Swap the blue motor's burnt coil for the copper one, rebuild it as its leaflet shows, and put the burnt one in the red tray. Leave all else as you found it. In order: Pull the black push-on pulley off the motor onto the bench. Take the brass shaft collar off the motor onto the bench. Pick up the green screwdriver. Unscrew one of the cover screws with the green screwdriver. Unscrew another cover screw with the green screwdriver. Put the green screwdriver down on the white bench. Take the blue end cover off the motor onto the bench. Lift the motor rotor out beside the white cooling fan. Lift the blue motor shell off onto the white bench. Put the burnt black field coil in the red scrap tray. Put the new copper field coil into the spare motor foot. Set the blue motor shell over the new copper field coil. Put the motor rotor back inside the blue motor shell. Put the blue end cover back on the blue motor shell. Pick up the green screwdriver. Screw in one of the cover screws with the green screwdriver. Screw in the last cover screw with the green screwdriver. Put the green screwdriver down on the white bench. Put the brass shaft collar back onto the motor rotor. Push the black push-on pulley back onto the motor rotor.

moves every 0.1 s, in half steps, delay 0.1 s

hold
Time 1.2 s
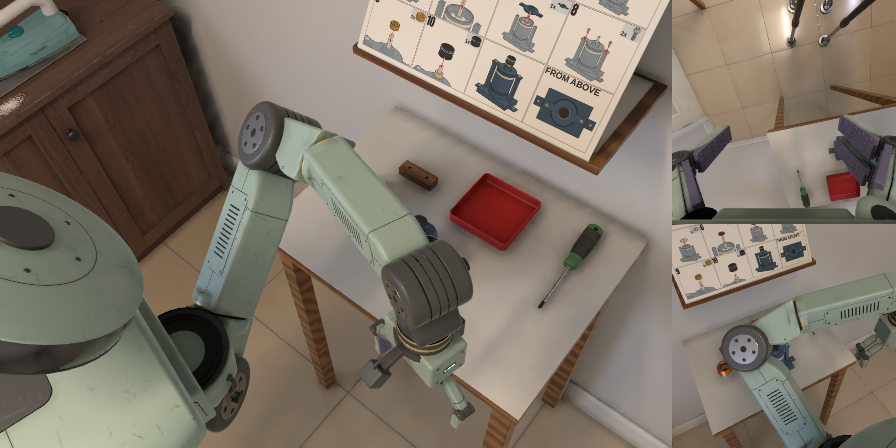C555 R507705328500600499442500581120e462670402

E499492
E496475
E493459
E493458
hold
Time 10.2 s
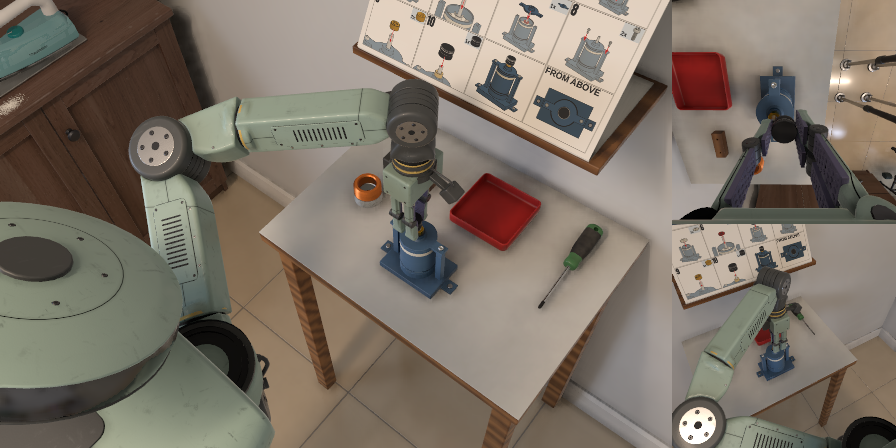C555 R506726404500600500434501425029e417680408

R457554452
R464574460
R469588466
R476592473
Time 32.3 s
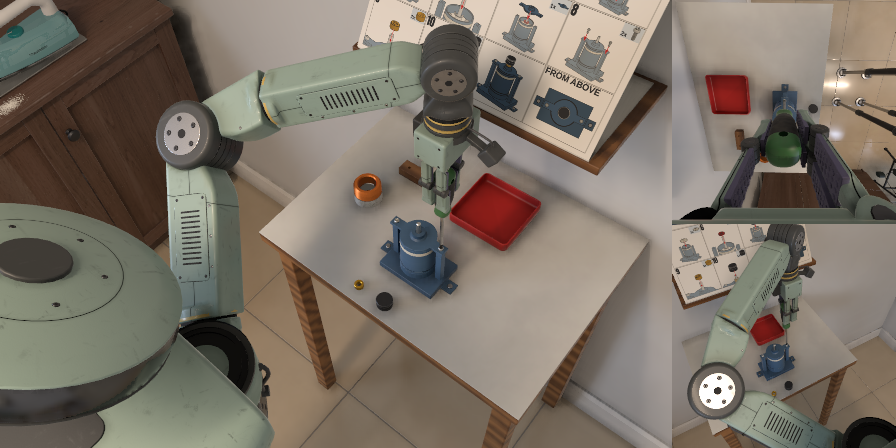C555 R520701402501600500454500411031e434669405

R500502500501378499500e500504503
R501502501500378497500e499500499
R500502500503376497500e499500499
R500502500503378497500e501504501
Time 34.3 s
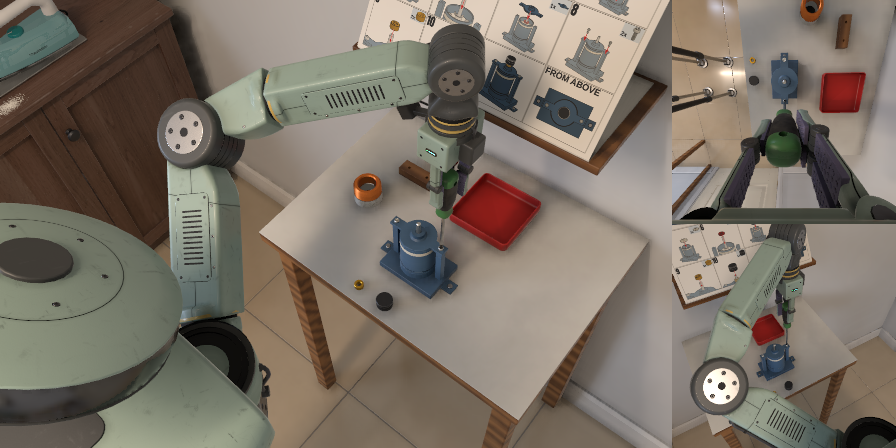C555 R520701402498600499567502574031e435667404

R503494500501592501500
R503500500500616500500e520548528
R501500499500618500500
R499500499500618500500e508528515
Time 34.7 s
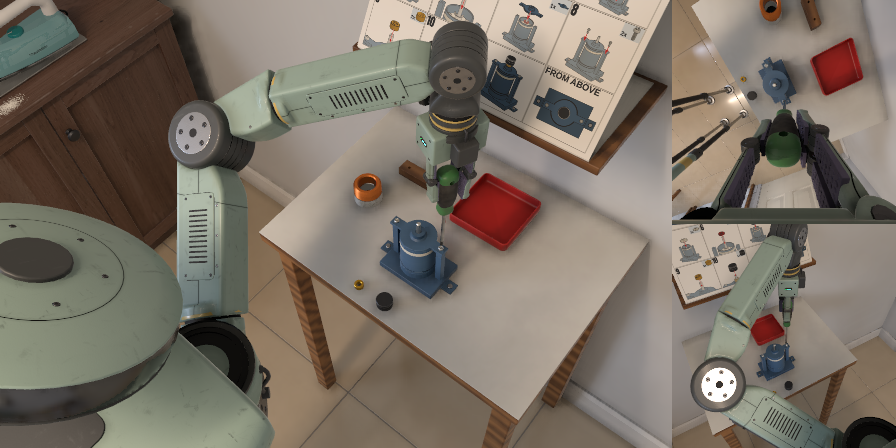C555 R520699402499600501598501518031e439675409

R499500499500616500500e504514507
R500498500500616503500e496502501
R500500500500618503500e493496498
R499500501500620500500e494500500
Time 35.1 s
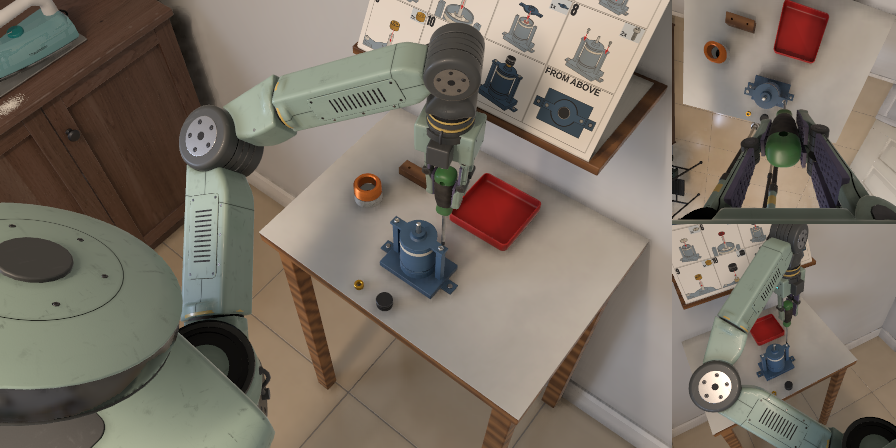C555 R520699402500600502585501447031e439677409

R499500501500620500500e493502501
R500500500500620500500e498508504
R500500500499620501500e499502501
R500500500499618501500e500502500
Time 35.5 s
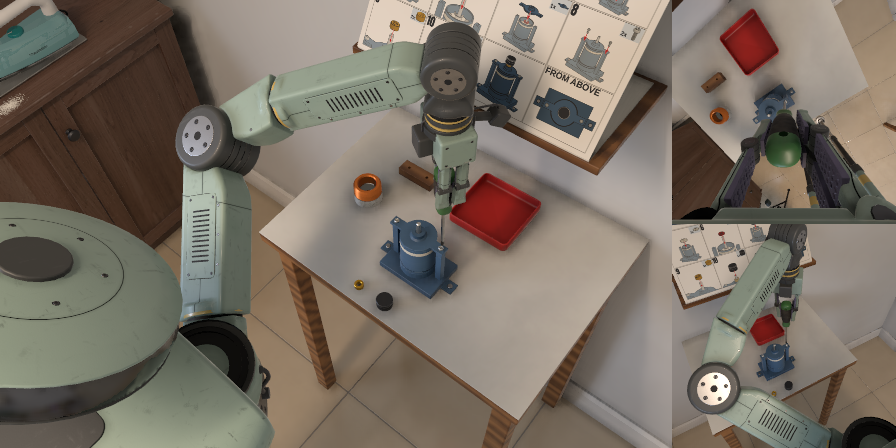C555 R520699402502600502515501401031e438677410

R501498501500618500500e500500500
R501498501500618500500e499496499
R500500500501618501500e503500500
R500500500501618501500e503502500
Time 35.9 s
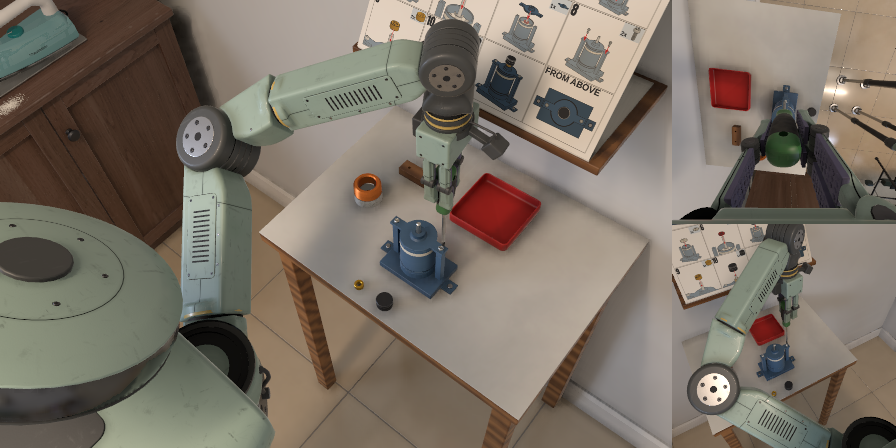C555 R520699402502600499427501431031e438677410

R501500499500618500500e503500500
R500498500499620501500e503498500
R500500500499618501500e503494497
R501500501500618500500e504498499
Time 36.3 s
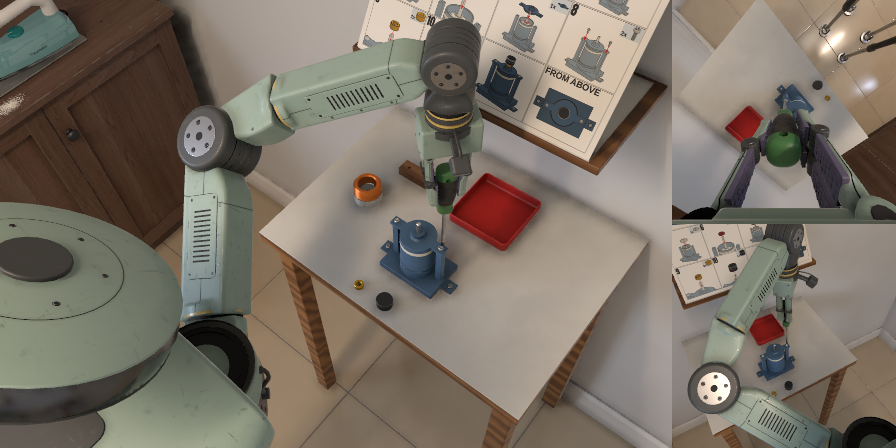C555 R520699402501600498400501509031e439677410

R500500500500612500500e504500499
R500502500500572500500
R500506500501526501500
R500508500
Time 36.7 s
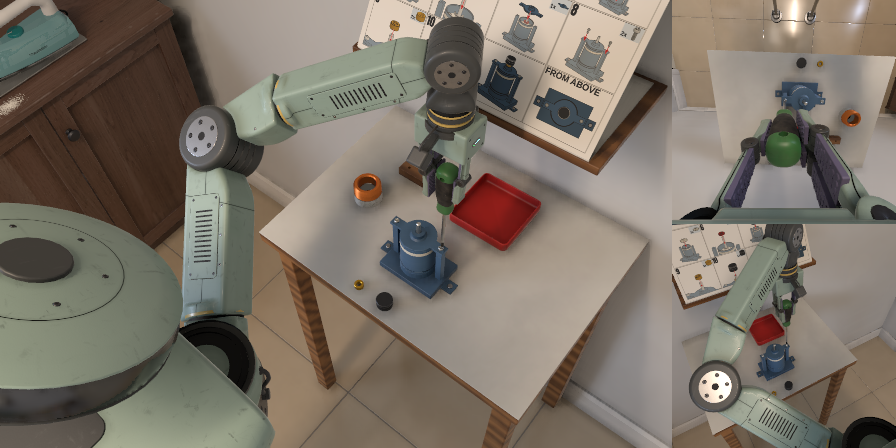C555 R520700402500600498424501565031e439677410

R500508500500492500500
R500506500501452499500
R500504500501408499500
R501504501501386499500
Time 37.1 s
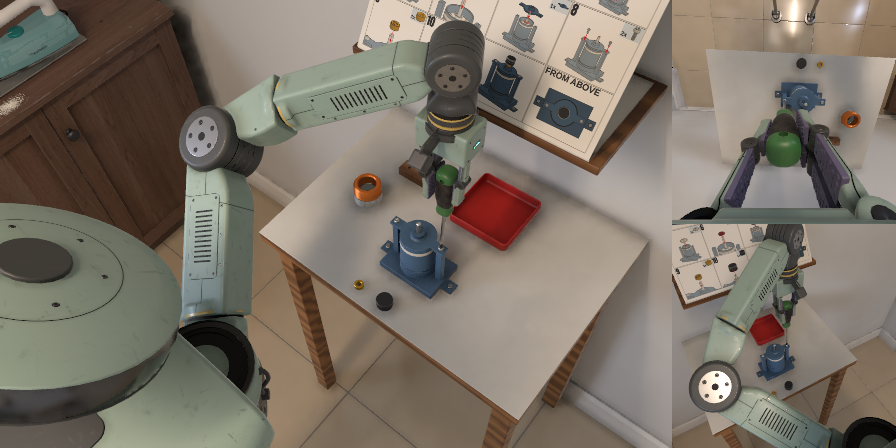C555 R520701402500600498413501549031e437675408

R501502501500382497500
R500502500500382497500e482476486
R500502500501382499500e488488492
R500502500501380499500e493500501
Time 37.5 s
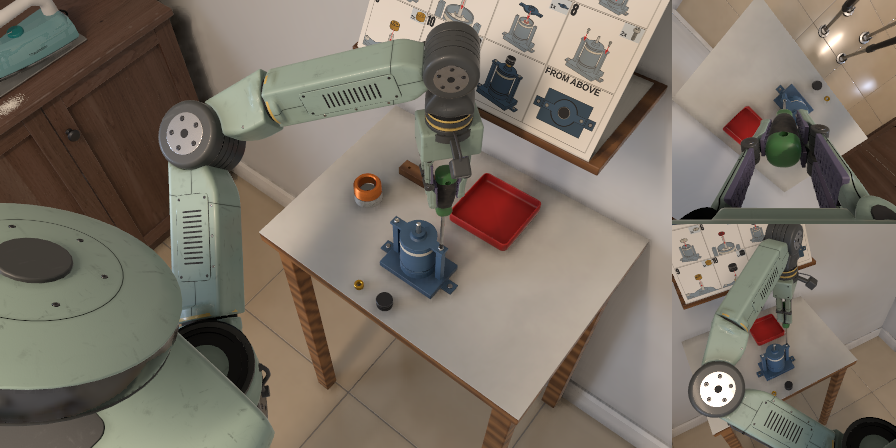C555 R520701402501600499406500466031e434669405

R500502500500382497500e496506504
R500502500500380497500e496502501
R500502500500380497500e497502500
R500502500501382499500e500506503
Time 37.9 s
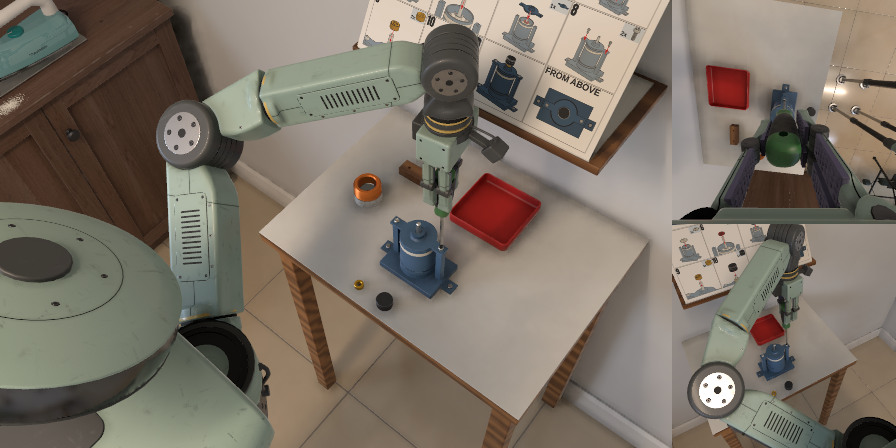C555 R520701402501600500464500407031e434669405

R500502500501382499500e500504503
R500502500501382499500e500500500
R500502500501380499500e499498499
R500502500501380499500e500494497
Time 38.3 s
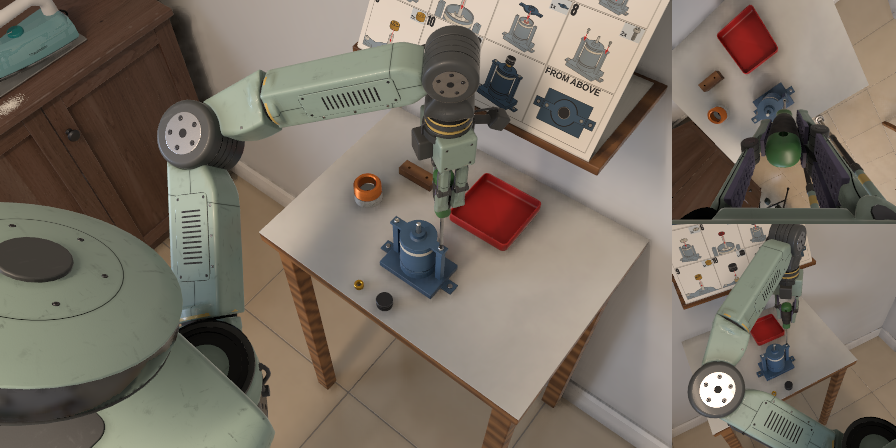C555 R520701402500600501546501411031e434669405

R501502501501382499500e501498499
R501502501501382499500e505504503
R501502501501380499500e503496497
R501502501501380499500e501496499
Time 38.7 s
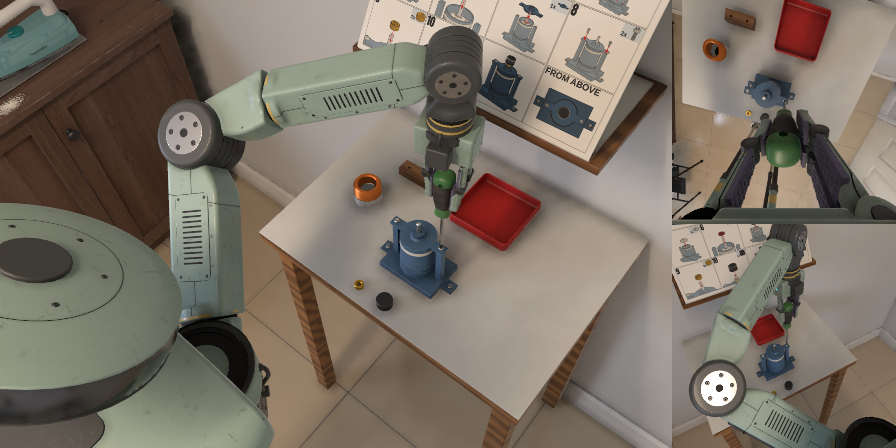C555 R520701402499600501594501467031e435669405

R500502500503382500500e500496497
R501502501503380500500e504502502
R501502501503388500500e500496497
R501502501501428499500
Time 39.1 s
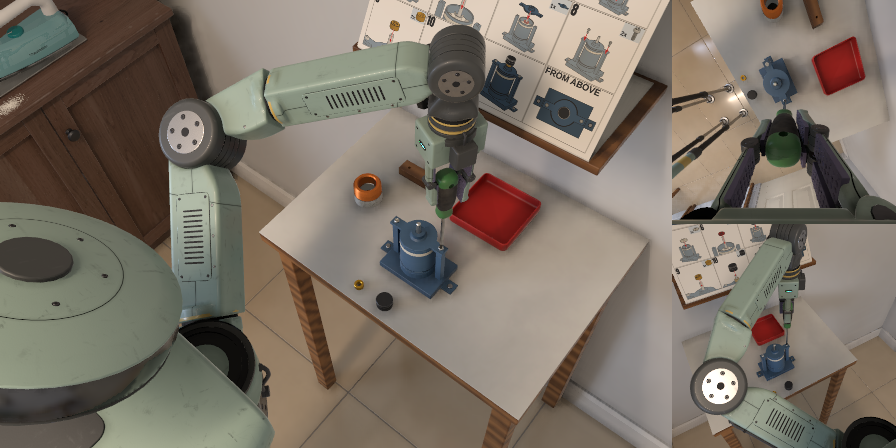C555 R520701402498600500587501549031e436668405

hold
R500502500500496500500
hold
hold
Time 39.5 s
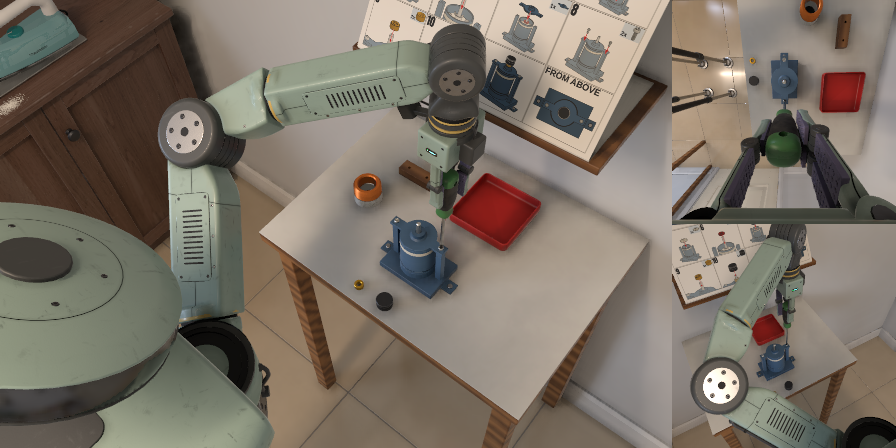C555 R520701402498600500567502574031e435667404

R499496501
R500490500500508500500
R501488501501548501500
R503494500501592501500
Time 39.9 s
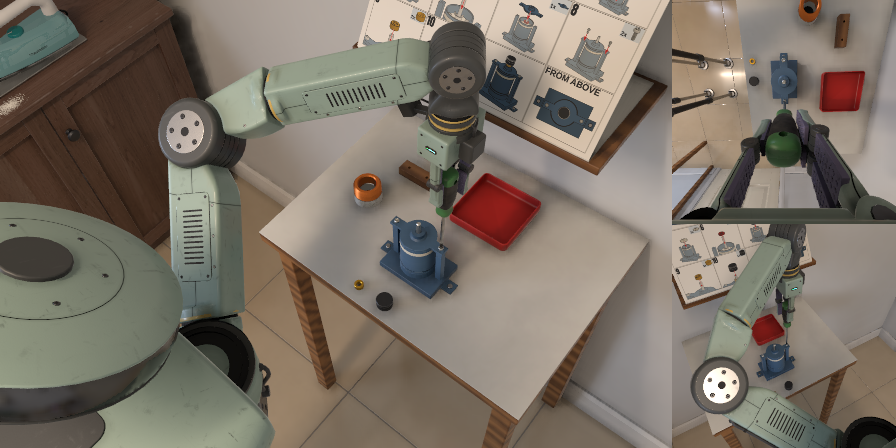C555 R520700402498600500571501571031e435667404

R503500500500614500500
R500500500500618500500e518550527
R499498499500620500500e509532516
R500500500500620500500e505518509
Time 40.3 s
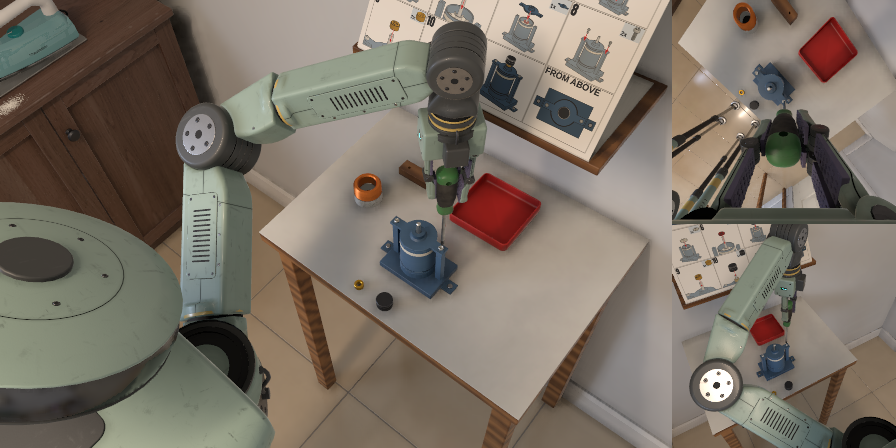C555 R520699402499600502600501497031e439674408

R499500501501618501500e496500501
R499500501500620503500e493496498
R499500499500620503500e494500500
R500500500499620501500e494500500
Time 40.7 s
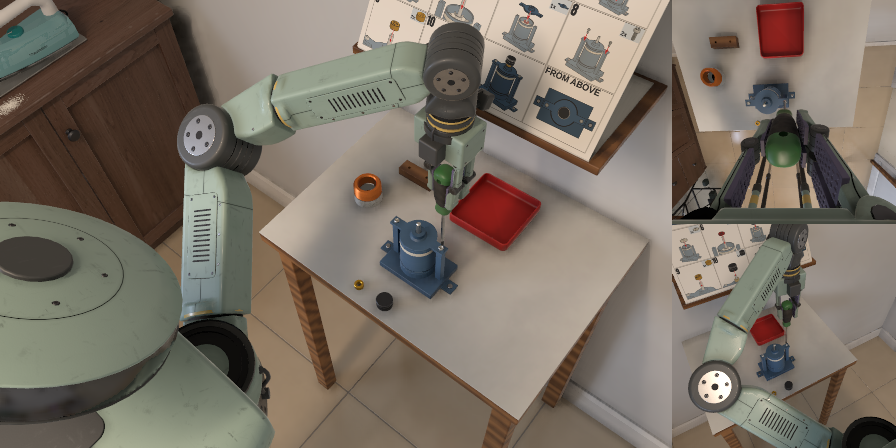C555 R520699402500600502564502423031e439676409

R500500500500620500500e497506503
R499498501500618500500e496504501
R500500500500620500500e499504501
R501500501499620501500e501502501
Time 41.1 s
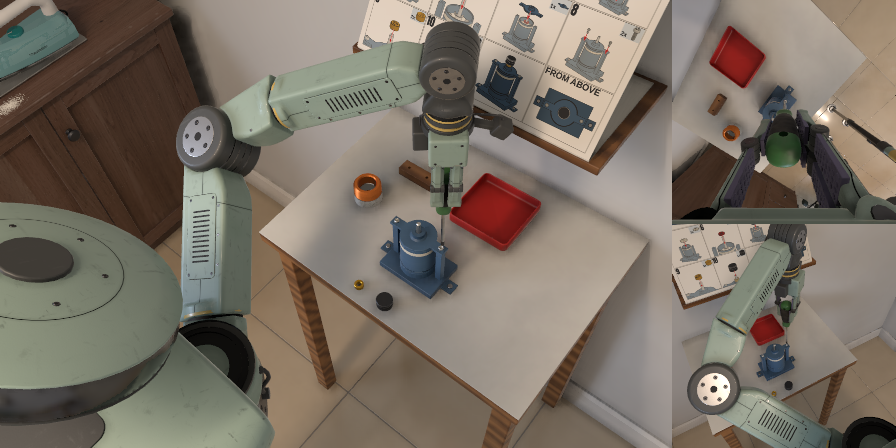C555 R520699402502600501474501404031e438677410

R501500501499620501500e499496499
R501500501500620500500e503500500
R500498500500618500500e503502500
R500500500500620500500e503500500
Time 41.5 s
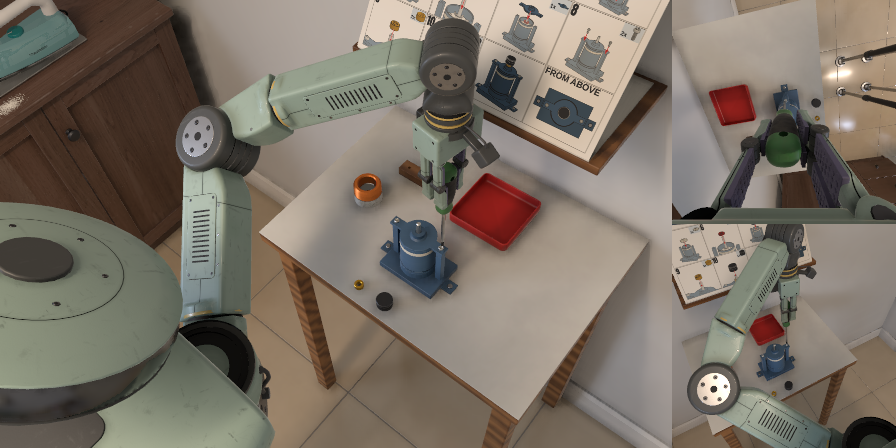C555 R520699402502600499409501458031e438677410

R501500501501618501500e504498499
R500500500501618501500e504496499
R501498499500620500500e504498499
R501500499500612500500e504498499
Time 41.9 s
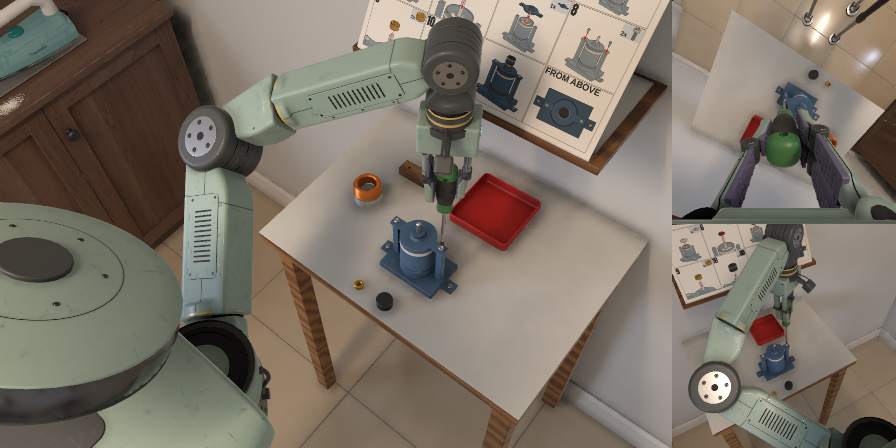C555 R520699402500600498405501531031e439677410

R500502500500570500500
R500506500
R500508500
R500508500500492500500
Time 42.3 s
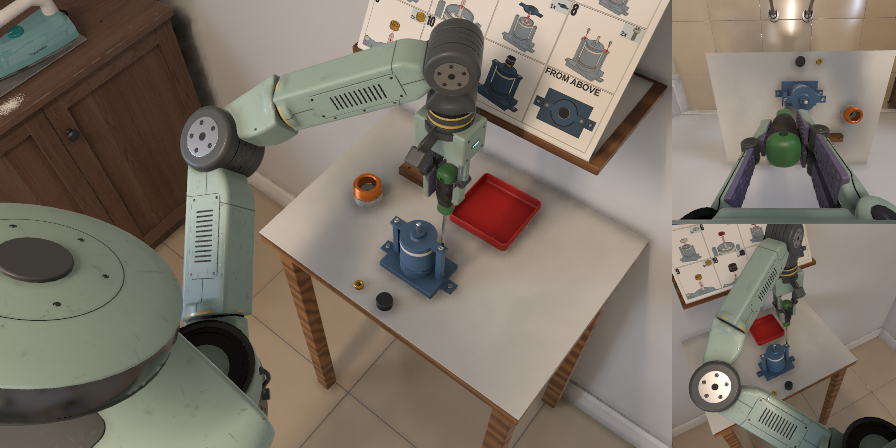C555 R521700402500600498426501567031e439678410

R499508501500454500500
R499508501499410501500
R499508501499384501500
R500508500499378501500
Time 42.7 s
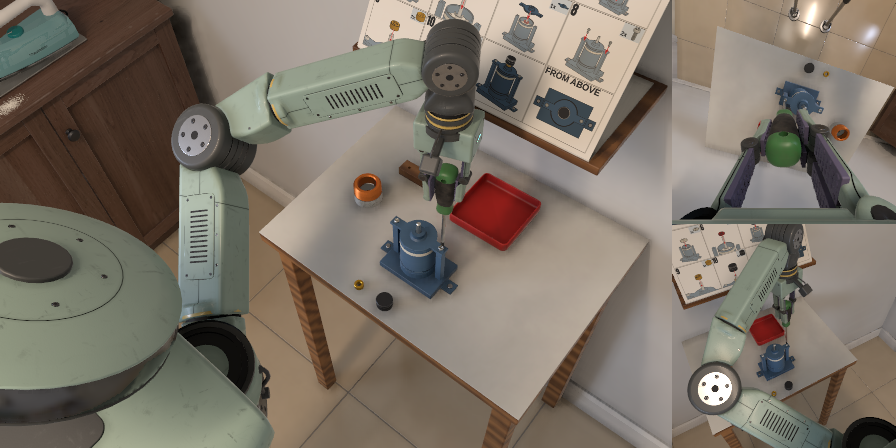C555 R520700402501600499402501520031e436673407

R500508500500380500500e484474485
R500508500499380499500e489488494
R500508500499380499500e494504503
R500508500499378499500e497508505
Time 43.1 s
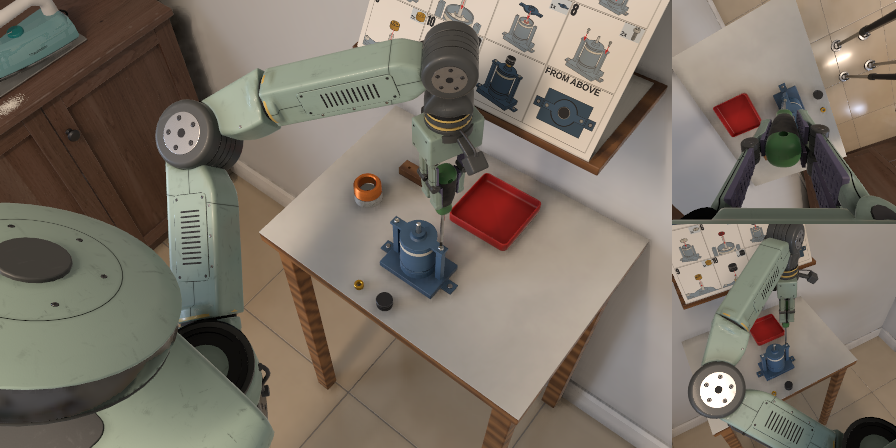C555 R520700402501600500414501449031e434668405

R501508499499378499500e497504503
R501508499500380497500e496504501
R501508499500378497500e498510504
R501508499499380496500e496508504
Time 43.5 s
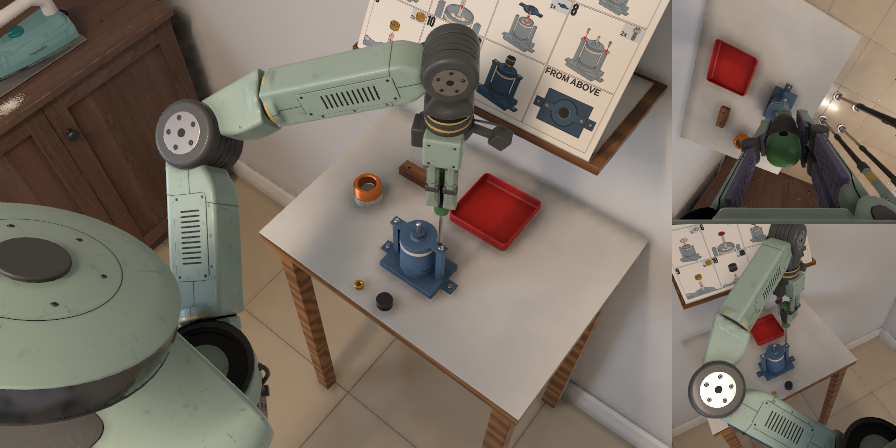C555 R520700402501600502483502402031e434668405

R503508500499378496500e496502501
R503508500500380497500e499502501
R503508500500378497500e497500500
R501508501500380497500e499502501
